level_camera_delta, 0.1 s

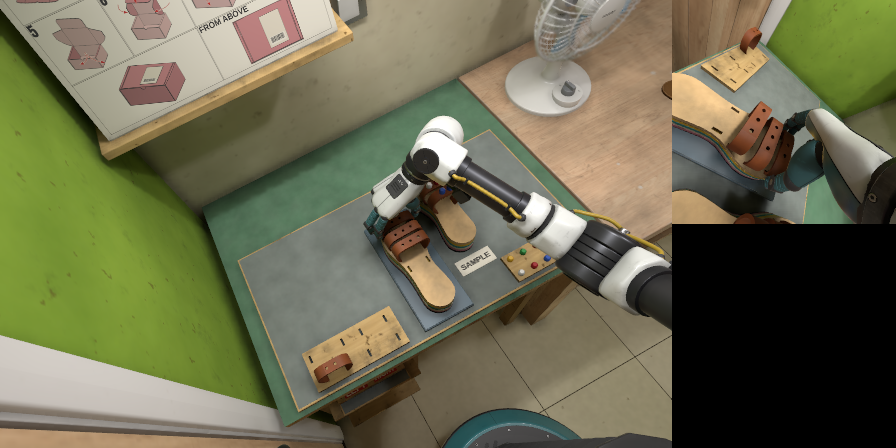R -9 801 427, -2 100 3, -89 0 -45, 76, tips 15 2 125, 23 92 126, 6 92 125, -10 42 56, -22 42 51. Base. Camera 896, -15 87 47, 99 17 0

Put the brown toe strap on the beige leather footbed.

R500497499504500502485t500512501i500495500m500494500r500500500l501499501 B500500500
